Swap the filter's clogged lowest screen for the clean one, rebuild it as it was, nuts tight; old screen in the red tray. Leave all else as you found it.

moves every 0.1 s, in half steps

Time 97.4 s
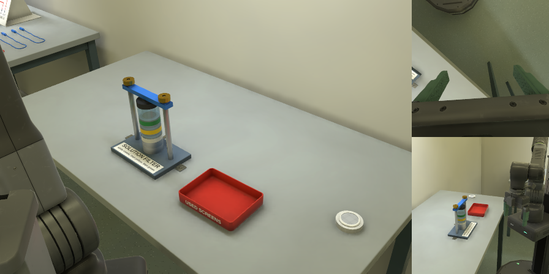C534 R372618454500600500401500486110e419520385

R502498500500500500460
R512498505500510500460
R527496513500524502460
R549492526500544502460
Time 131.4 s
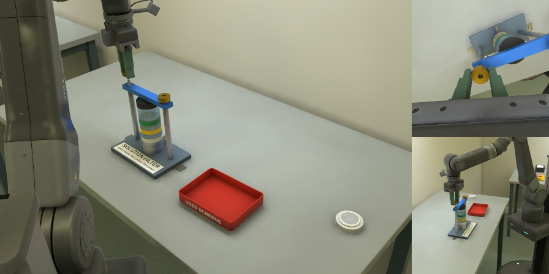C534 R450619498501600500542499409028e437528413

R510512554500574500500
R511520561502578500500
R511528559502580500500
R512532555500580500500
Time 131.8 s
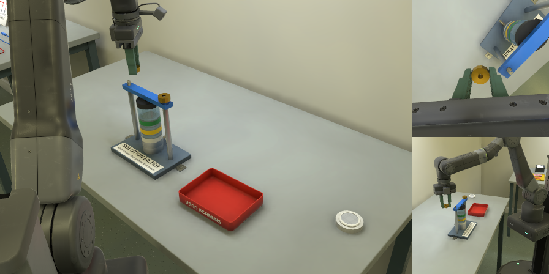C534 R452623511500600499486499401028e438535425

R510536552500580500500
R508540550502580500500
R506546544502582500500
R506550540500582500500
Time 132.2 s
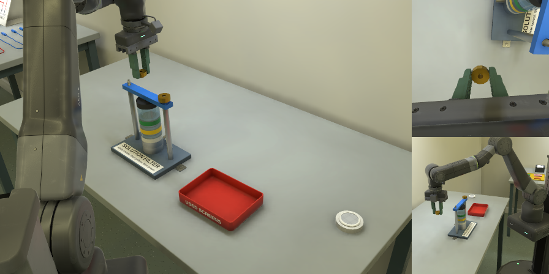C534 R454632522500600499433499426028e439543436

R506556534500580500500
R507560530500580500500
R505564524502580500500
R503566520502580500500
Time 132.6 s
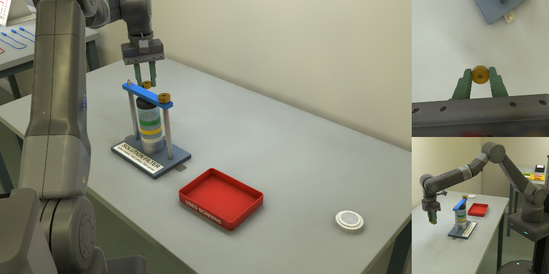C534 R456646530499600499403499477028e439552445

R501568514500580500500
R501568512500580500500
R502566506500576500500
R500560502500568500500
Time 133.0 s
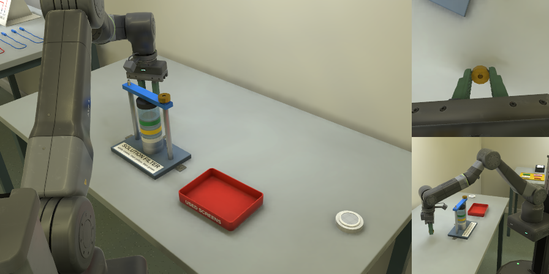C534 R456661533499600499406499535028e440560451

R500546500500550500500
R498532498500532498500
R500522498502516498500
R498516498502506500516
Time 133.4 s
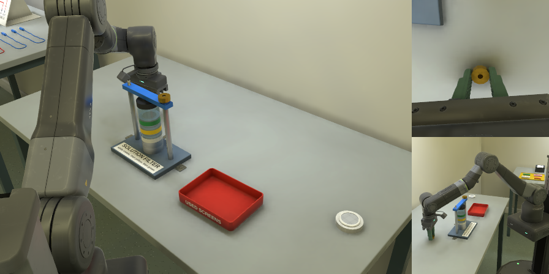C534 R456669533500600500419500558028e439564454

R500508498
hold
hold
hold
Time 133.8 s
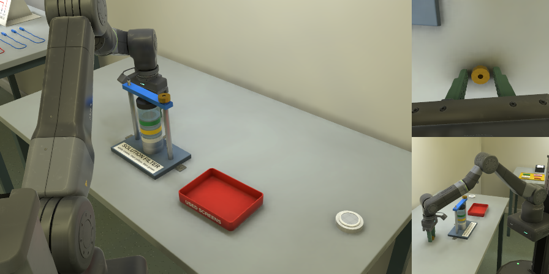C534 R456670533499600500419499559044e440564454

hold
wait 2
R498478498500512500500
R500454496500528500500
R511426484500548500500
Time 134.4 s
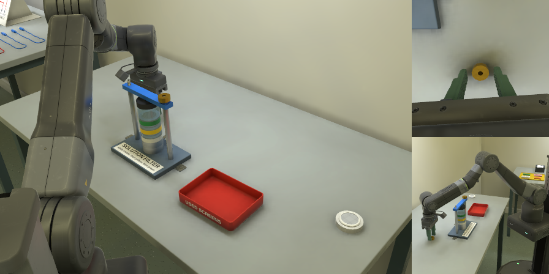C534 R456666533500600500425499567044e440562453

R524408467500564500500
R538400448500574500500
R547404430500578500500
R552408422500580500500
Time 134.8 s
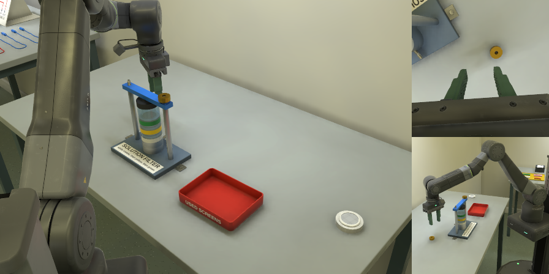C534 R464646523500600501469499595044e443548441

R550410418498580500500
R544412414498582500500
R534416405500584500500
R523422397500584500500
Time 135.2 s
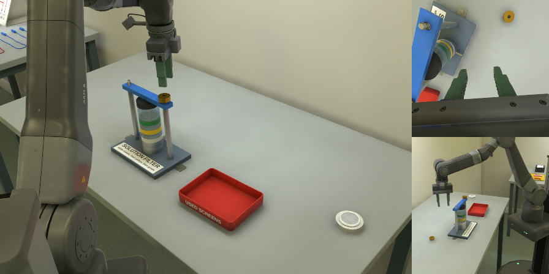C534 R473627504500600501529499596044e446533422

R515428391498582500500
R505436390498578500500
R499446394500574500500
R496466412500566500500
